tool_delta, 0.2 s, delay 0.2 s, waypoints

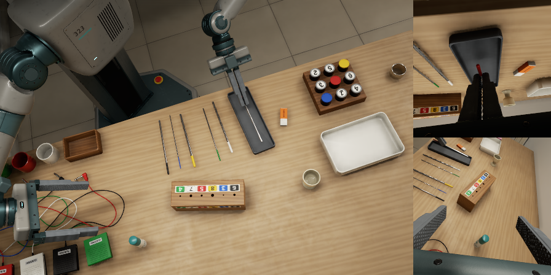R -432 911 199, 77 62 16, 39 -25 -89, 128. L -44 1131 577, 26 67 -70, 94 0 35, 3. Camera 1185, -13 92 37, 99 14 0

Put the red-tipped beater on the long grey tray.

R500500500500500500500 L519501519500500499497
